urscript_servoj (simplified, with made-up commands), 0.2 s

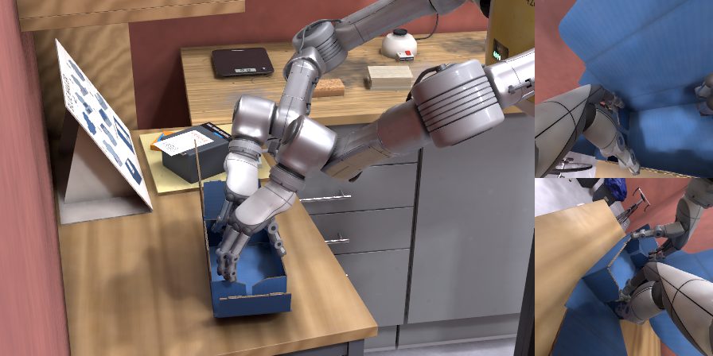R joints 50 36 -65 95 49 -43 -21, 687 -41 41, 40 -5 -91, 13 99 0, 0, tips 17 43 134, 25 57 135, 7 57 135, -11 57 131. L joints 82 42 -109 104 41 -68 121, 682 129 81, 0 0 -100, -94 -35 0, 100, tips 9 7 134, 24 -109 135, 6 -109 135, -11 -109 131. Torso joints 862. Base. Camera 985 1333 911, -23 -85 -47, -96 27 -1
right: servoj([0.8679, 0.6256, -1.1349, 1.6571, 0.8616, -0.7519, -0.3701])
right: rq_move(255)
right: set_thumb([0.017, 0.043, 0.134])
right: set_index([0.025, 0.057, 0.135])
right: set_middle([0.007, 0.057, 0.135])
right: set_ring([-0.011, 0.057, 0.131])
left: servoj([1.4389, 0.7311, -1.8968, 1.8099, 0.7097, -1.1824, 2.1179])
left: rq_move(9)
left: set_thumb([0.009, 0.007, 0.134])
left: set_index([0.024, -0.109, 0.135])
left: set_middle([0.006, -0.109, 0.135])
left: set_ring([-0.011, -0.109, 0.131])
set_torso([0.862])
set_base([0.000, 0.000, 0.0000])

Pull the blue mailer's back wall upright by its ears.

right: servoj([0.8699, 0.6226, -1.1374, 1.6465, 0.8733, -0.7495, -0.3762])
right: set_thumb([0.017, 0.071, 0.121])
right: set_index([0.022, 0.042, 0.128])
right: set_middle([0.006, 0.048, 0.131])
right: set_ring([-0.011, 0.053, 0.130])
left: servoj([1.4292, 0.7241, -1.8994, 1.7957, 0.7021, -1.1739, 2.1193])
left: rq_move(40)
left: set_thumb([0.009, -0.004, 0.136])
left: set_index([0.024, -0.103, 0.137])
left: set_middle([0.006, -0.106, 0.136])
set_base([0.000, 0.000, -0.0001])
